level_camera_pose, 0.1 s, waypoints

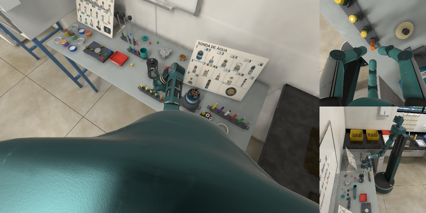R 10 769 425, 0 100 0, 99 0 -10, 28, tips 0 -23 152, 19 11 152, -19 11 152. Base. Head 15 67. Camera 1688, 0 92 40, 100 0 0
R503692356500600500599500490028t500500500i500500500m500500500 B500500500 E500500

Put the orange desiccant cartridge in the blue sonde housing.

R502699356500600500600500491016t500503500i495497499m505497499 B500500501
